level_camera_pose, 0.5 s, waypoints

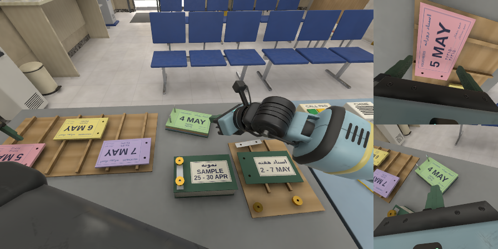R 91 373 360, -46 65 61, 79 -2 61, 0. L -606 445 274, 8 100 3, -5 -3 100, 110. Base. Head 18 48. Camera 507, 0 74 67, 100 0 0
R523593340454565561579498561000 L348611319508600503495497600110 B500500500 E500500

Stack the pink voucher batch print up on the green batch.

L348617319508600503495497600110
